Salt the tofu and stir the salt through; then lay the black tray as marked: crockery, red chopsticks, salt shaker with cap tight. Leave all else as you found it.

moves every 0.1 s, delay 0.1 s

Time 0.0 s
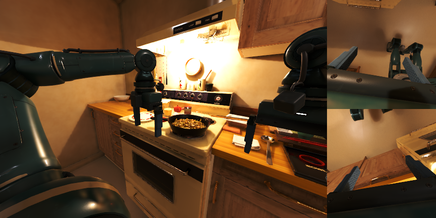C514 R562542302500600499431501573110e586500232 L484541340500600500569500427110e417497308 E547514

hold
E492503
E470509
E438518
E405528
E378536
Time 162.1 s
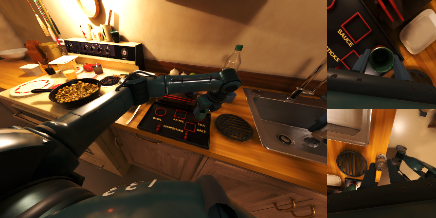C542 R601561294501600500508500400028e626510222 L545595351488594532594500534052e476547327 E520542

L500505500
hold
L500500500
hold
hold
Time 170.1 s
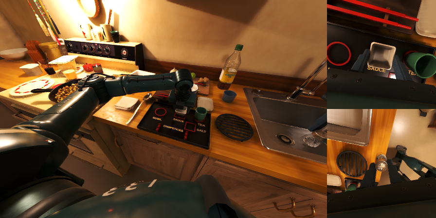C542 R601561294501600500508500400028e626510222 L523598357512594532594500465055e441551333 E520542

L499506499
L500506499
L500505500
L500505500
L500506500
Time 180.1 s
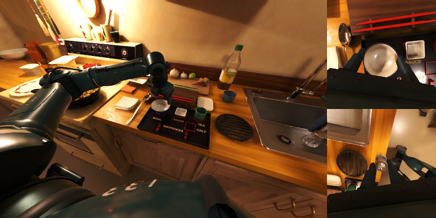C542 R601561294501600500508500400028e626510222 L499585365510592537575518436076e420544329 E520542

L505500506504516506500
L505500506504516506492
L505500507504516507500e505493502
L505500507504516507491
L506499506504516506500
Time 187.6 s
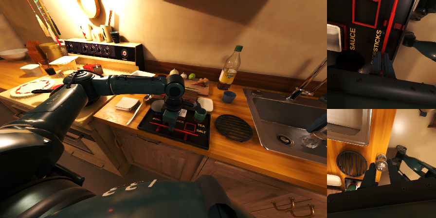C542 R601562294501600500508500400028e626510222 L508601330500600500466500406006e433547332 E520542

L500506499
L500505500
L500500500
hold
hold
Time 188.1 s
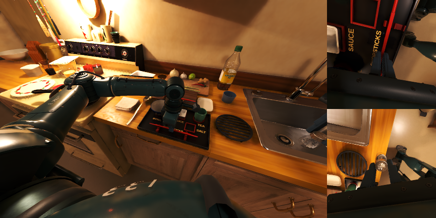C542 R601562294501600500508500400028e626510222 L508603330500600500465500406006e433548332 E520542

hold
hold
hold
L500500500500500500510
L500500500500500500507
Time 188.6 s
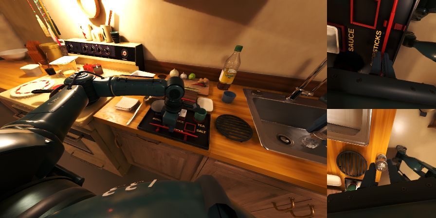C542 R601562294501600500508500400028e626510222 L508603330500600500466500406006e433548332 E520542

hold
hold
L500499500
L500487500
L500471500
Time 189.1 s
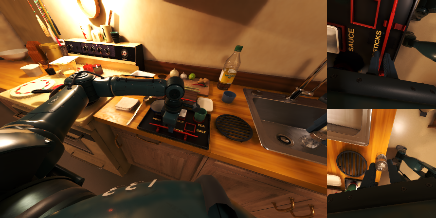C542 R601562294501600500508500400028e626510222 L508602329500600500466500406013e433548332 E520542

L501464506
L502465516
L503476530
L504489541500500500503
L505497546
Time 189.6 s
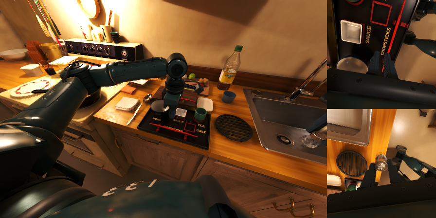C541 R601562294501600500508500400028e626510222 L509587339500600500466500406013e434541333 E520542

L505499548
L505500548e517495502
L505500548e521495503
L506501549e527496501
L506501548501499500500e530495500
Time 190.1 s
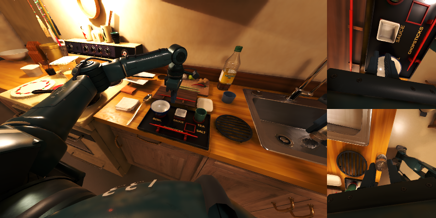C541 R601563294501600500508500400028e626510222 L512587365500600499466500406016e443539334 E520542

L505504544
L504509537501500500500
L502509524
L501505509
hold
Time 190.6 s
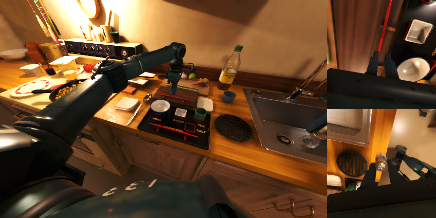C542 R601562294501600500508500400028e626510222 L514589384500600500466500406016e458538333 E520542

hold
hold
L506509501
L510518501
L508520501
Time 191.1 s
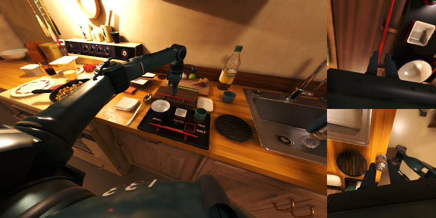C541 R601562294501600500508500400028e626510222 L516592384500600500466500406016e460539333 E520542

L503515501
L501508500
L500503500500500500500
hold
L500500500499500500494
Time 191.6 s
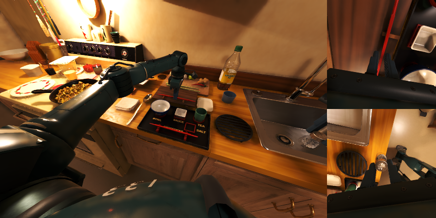C542 R601562294501600500508500400028e626510222 L517597384500600501466500406016e462542332 E520542

hold
L500499500500500500496
L500499500501500500497
hold
L500500500500500500497
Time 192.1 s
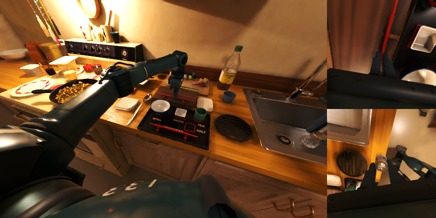C542 R601562294501600500508500400028e626510222 L517597384500600500466500406006e463542332 E520542

hold
hold
L500500500500500500504
hold
hold
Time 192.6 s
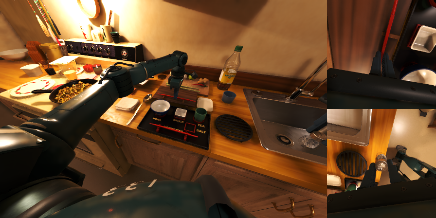C542 R601562294501600500508500400028e626510222 L517597384500600500466500406006e463542332 E520542

hold
hold
L499483497
L499468492
L496472478
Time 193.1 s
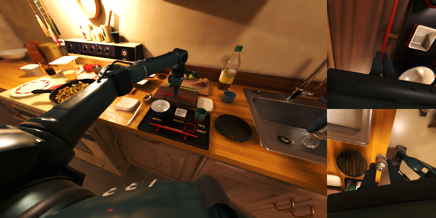C542 R601562294501600500508500400028e626510222 L517592383500600501466500406006e462541332 E520542

L493488463e465496504
L491496454e461499503
L491499451
L491501450
L491501450
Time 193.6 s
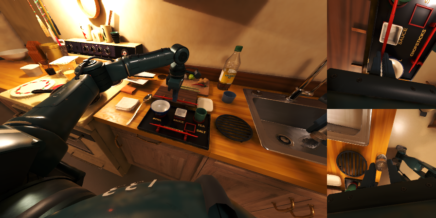C542 R601562294501600500508500400028e626510222 L513587361500600501466501406006e445539334 E520542

L491501450499500501500
L492501451e483501498
L492501451e485500498
L492503451500500500500e489500499
L493512460
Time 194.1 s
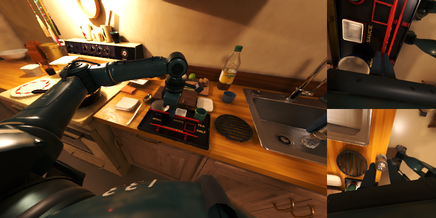C542 R601562294501600500508500400028e626510222 L508587335500600501466500406006e434540333 E520542

L495521473
L498528485
L500530495
L500520499
hold
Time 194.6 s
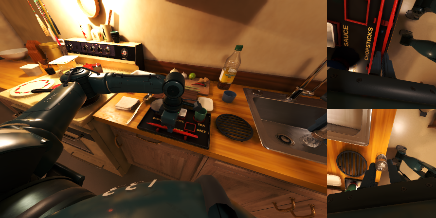C542 R601561294501600500508500400028e626509222 L507598324500600500466500406006e432545332 E520542

hold
hold
L500501500
L500503500
L500505499
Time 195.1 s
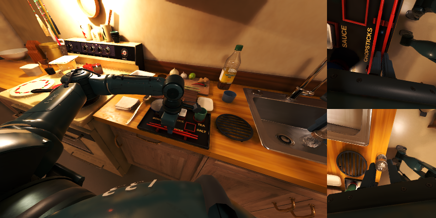C542 R601561294501600500508500400028e626509222 L507599324500600500466500406006e432546332 E520542

L500506500
L500506500
L500506500
L500506500
L499505500
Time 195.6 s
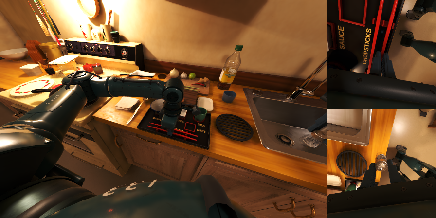C542 R601561294501600500508500400028e626509222 L507602324500600500466500406006e432547332 E520542

L500498499
hold
hold
hold
hold
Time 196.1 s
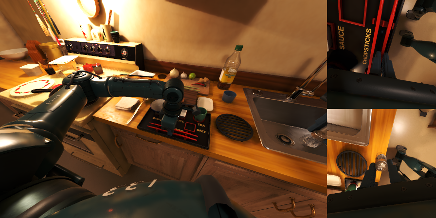C542 R601561294501600500508500400028e626509222 L507602324500600500466500406006e432547332 E520542

hold
L499500500500501500510
L499500500500501500507
L500500500500500500500
hold
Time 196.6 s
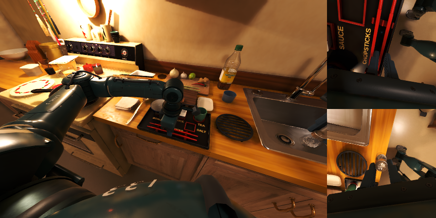C542 R601561294501600500508500400028e626509222 L507602324500600500465500406013e432547332 E520542

R493502504 L500493500
R479505512 L500477500
R468507518 L498465501
R464507521 L495461502
R463508521 L486465505500498500500
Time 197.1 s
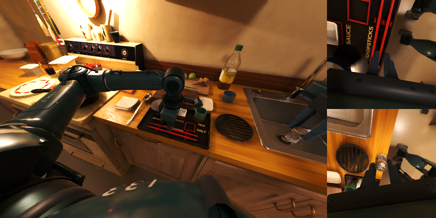C542 R591564300501600500508500400028e624506229 L506591324500600500466500406013e432543332 E520542

R463508521e483488533 L473472510500493500500
R464508521e482489532 L463481515500489500500
R465507521e481492532 L459487517500488500500
R465508521500499501500e480494532 L458490518499489501500
R464508521 L457490518499489501500
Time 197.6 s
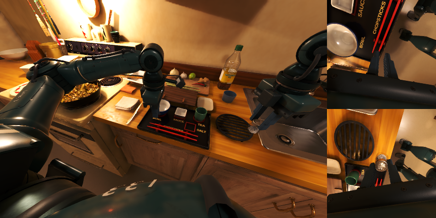C542 R571568311501600500509500400028e615501247 L489579331500600500481500402013e418538328 E520542

R464508520 L457490518500489500500
R465509520 L456490518500488500500
R466510520 L456490518500488500500
R468511519 L457490517500489500500
R469511518 L466492514500491501500
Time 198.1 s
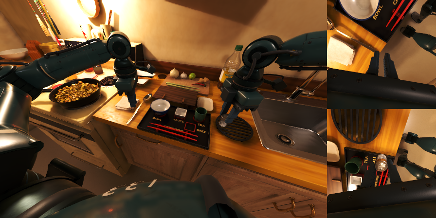C542 R554573321500600500509500400028e602500264 L468574340500600500500500400013e399537317 E520542

R470511518 L483496507
R471511518 L496499502
R470512518
R472514516
R477518513
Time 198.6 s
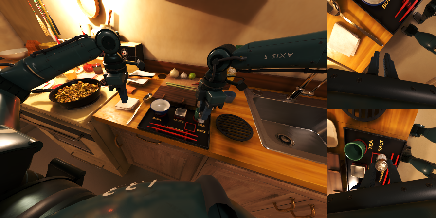C542 R536580331500600500509500400028e588504277 L459572344499600500508500400013e394537313 E520542

R485522510
R494524505
R498520501
R500511499
hold
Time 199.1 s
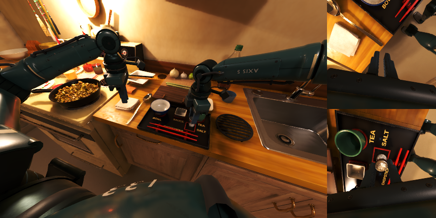C542 R530591334500600500509500400028e581511284 L459572344499600500508500400013e394537313 E520542

hold
hold
R500500501
R500502502
R500505502500501499500
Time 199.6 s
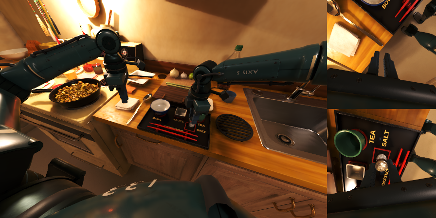C542 R530591334500600500509500400028e581511284 L459572344499600500508500400013e394537313 E520542

R501506502
R501505501500500500500
R500505500
R500506500
R500506500
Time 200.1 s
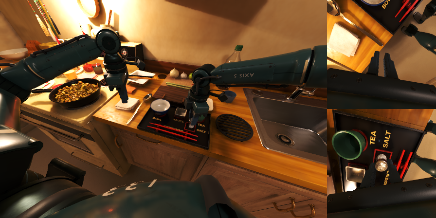C542 R530594335500600500509500400028e581512285 L459572344499600500508500400013e394537313 E520542

R500506500
R500506500
R500505500
R500500500
hold
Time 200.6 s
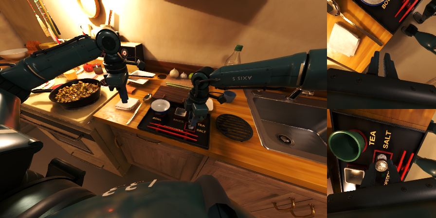C541 R530596335500600500509500400028e580514286 L459572344499600500508500400013e394537313 E520542

hold
hold
hold
hold
R500500500500500500514
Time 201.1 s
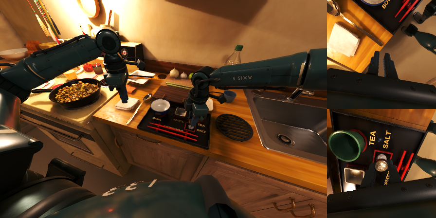C542 R530596335500600500509500400028e580514285 L459572344499600500508500400013e394537313 E520542

hold
hold
hold
R500492500
R500475500
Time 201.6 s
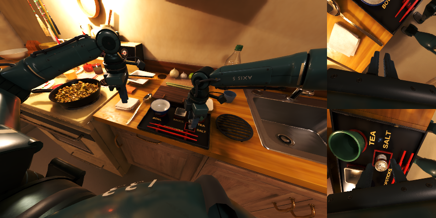C542 R530596335500600500509500400042e580513285 L459572344499600500508500400013e394537313 E520542

R502462497
R506458492
R513463485
R521470475
R528477468
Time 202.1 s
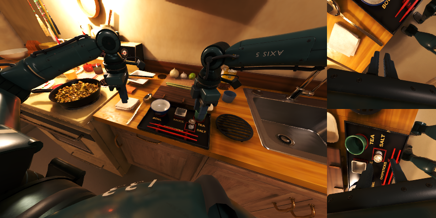C542 R533578332500600500509500400042e585504279 L459572344499600500508500400013e394537313 E520542

R530479465
R531480464
R531481464
R531481464
R530481464
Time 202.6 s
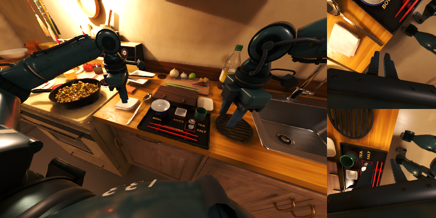C542 R550567314500600501509501400042e602497261 L459572344499600500508500400013e394537313 E520542

R525485471
R513493485
hold
hold
R500500500
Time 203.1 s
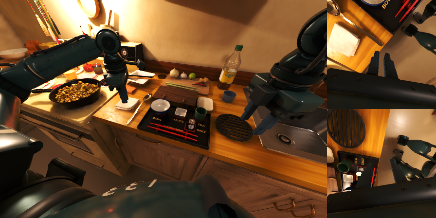C542 R559560302500600500509500400042e612496247 L459572344499600500508500400013e394537313 E520542

hold
hold
hold
hold
hold
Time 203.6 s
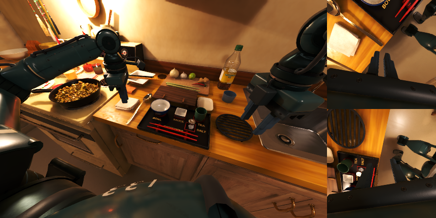C542 R559560302500600500509500400042e611496247 L459572344499600500508500400013e394537313 E520542

hold
hold
hold
hold
hold
